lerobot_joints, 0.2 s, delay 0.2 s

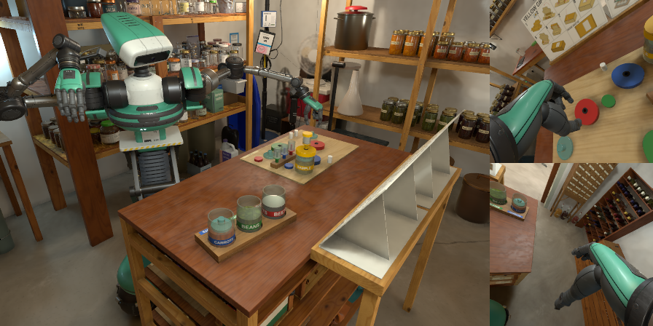R joints 99 64 -47 127 -93 109 -122, 375 -211 359, 0 0 -100, 100 0 0, 96, tips 15 -12 123, 21 106 124, 4 106 125, -13 107 122, -28 104 102. L joints 78 132 -88 84 108 -44 -9, 148 780 134, 1 0 -100, -74 -68 -1, 23, tips 15 -20 124, 15 -73 125, 7 -44 74, -10 -40 66, -22 -39 60. Torso joints 284. Base. Camera 1502 -30 686, -85 28 -45, 32 95 0
{"right_j1.pos": 99.3, "right_j2.pos": 63.7, "right_j3.pos": -47.1, "right_j4.pos": 127.4, "right_j5.pos": -93.2, "right_j6.pos": 108.8, "right_j7.pos": -122.2, "right_grip.pos": 100, "right_thumb_x.pos": 15.0, "right_thumb_y.pos": -12.0, "right_thumb_z.pos": 123.1, "right_index_x.pos": 21.1, "right_index_y.pos": 105.7, "right_index_z.pos": 124.2, "right_middle_x.pos": 4.0, "right_middle_y.pos": 106.3, "right_middle_z.pos": 125.3, "right_ring_x.pos": -12.5, "right_ring_y.pos": 106.7, "right_ring_z.pos": 121.6, "right_little_x.pos": -28.1, "right_little_y.pos": 104.4, "right_little_z.pos": 102.2, "left_j1.pos": 78.2, "left_j2.pos": 132.3, "left_j3.pos": -88.2, "left_j4.pos": 84.4, "left_j5.pos": 107.6, "left_j6.pos": -43.7, "left_j7.pos": -8.7, "left_grip.pos": 24, "left_thumb_x.pos": 15.3, "left_thumb_y.pos": -20.1, "left_thumb_z.pos": 124.3, "left_index_x.pos": 15.3, "left_index_y.pos": -73.2, "left_index_z.pos": 125.5, "left_middle_x.pos": 6.6, "left_middle_y.pos": -43.7, "left_middle_z.pos": 74.0, "left_ring_x.pos": -10.2, "left_ring_y.pos": -39.8, "left_ring_z.pos": 66.2, "left_little_x.pos": -21.8, "left_little_y.pos": -38.8, "left_little_z.pos": 59.6, "t1.pos": 284.3, "forward.pos": 0.0, "left.pos": 0.0, "turn_left.pos": 0.0}

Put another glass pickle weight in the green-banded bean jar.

{"right_j1.pos": 99.4, "right_j2.pos": 63.7, "right_j3.pos": -47.1, "right_j4.pos": 127.4, "right_j5.pos": -93.2, "right_j6.pos": 108.8, "right_j7.pos": -122.1, "right_grip.pos": 100, "right_thumb_x.pos": 14.9, "right_thumb_y.pos": -12.0, "right_thumb_z.pos": 123.1, "right_index_x.pos": 21.1, "right_index_y.pos": 105.6, "right_index_z.pos": 124.2, "right_middle_x.pos": 3.9, "right_middle_y.pos": 106.3, "right_middle_z.pos": 125.3, "right_ring_x.pos": -12.6, "right_ring_y.pos": 106.7, "right_ring_z.pos": 121.6, "right_little_x.pos": -28.2, "right_little_y.pos": 104.3, "right_little_z.pos": 102.2, "left_j1.pos": 87.3, "left_j2.pos": 131.0, "left_j3.pos": -96.5, "left_j4.pos": 68.9, "left_j5.pos": 112.4, "left_j6.pos": -45.1, "left_j7.pos": -22.7, "left_grip.pos": 24, "left_thumb_x.pos": 15.7, "left_thumb_y.pos": -20.3, "left_thumb_z.pos": 124.3, "left_index_x.pos": 15.9, "left_index_y.pos": -72.8, "left_index_z.pos": 125.4, "left_middle_x.pos": 6.6, "left_middle_y.pos": -43.7, "left_middle_z.pos": 73.7, "left_ring_x.pos": -10.2, "left_ring_y.pos": -39.8, "left_ring_z.pos": 66.1, "left_little_x.pos": -21.5, "left_little_y.pos": -38.8, "left_little_z.pos": 59.7, "t1.pos": 284.3, "forward.pos": 0.0, "left.pos": -0.1, "turn_left.pos": 0.0}
